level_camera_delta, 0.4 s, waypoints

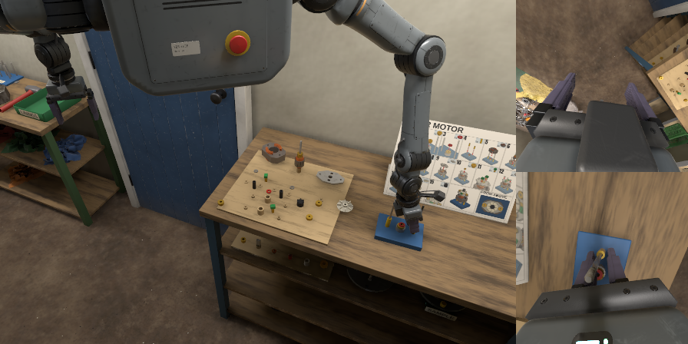R 497 936 801, 34 94 -1, -3 0 -100, 23. L -564 611 971, 0 100 0, 98 0 22, 94. Base. Camera 995, -1 66 76, 100 1 0

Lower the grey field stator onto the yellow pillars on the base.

R494352507501502501500 L500500500
